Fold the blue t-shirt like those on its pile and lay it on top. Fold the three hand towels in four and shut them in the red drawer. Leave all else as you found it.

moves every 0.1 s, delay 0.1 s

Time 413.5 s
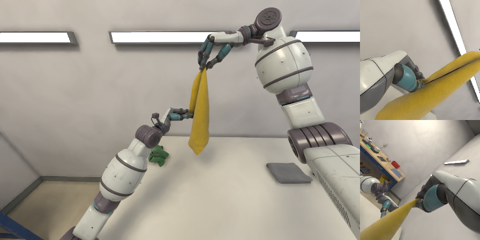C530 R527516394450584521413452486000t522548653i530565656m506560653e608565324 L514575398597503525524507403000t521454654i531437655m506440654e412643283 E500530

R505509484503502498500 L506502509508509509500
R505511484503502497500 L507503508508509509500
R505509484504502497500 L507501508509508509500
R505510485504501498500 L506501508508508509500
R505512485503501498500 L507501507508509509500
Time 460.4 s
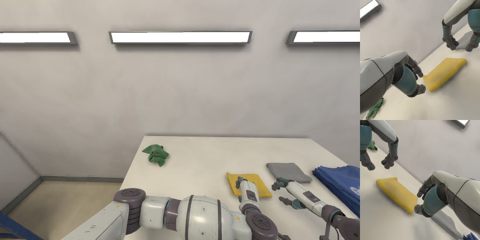C530 R626655338495587549476452584029t521534653i530583654m506583654e635626176 L577656338506587549474548416029t521467654i530417654m506417654e453629308 E500530

R496484507495494501500e523482515 L468480514495500499500
R494481509495493501500e525480519 L463477517495500498500
R492484509494492501500e524480521 L461480517495500498500
R490485511494492501500e523481524 L461481517495500499500
R490485512495492502500 L461483517494500499500
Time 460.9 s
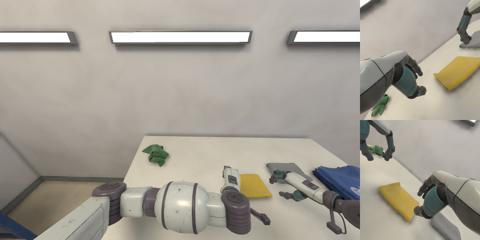C530 R623647341488591540467459585037t521529653i530587654m506587654e646618185 L559645346509591541476542412037t521471654i530413654m506413654e435624312 E500530

R488488512495493501500 L460489518495499499500e461489500
R485488514497493500500 L460489520496497500500e463487500
R481488516498492499500 L458490520496496501500e465487498
R478489517498492498500 L457492520496496501500e463487496
R474490518497493499500 L456493521496497501500e462485495
